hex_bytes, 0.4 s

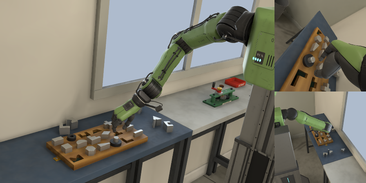R 6 695 1308, -18 93 32, -81 4 -59, 19, tips 15 23 124, 15 71 126, 6 43 74, -10 40 66. Camera 786, 4 37 93, 99 -12 0

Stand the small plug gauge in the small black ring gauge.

6FE5CC8849C8813B2BCD8800800800800800800800800800800800800
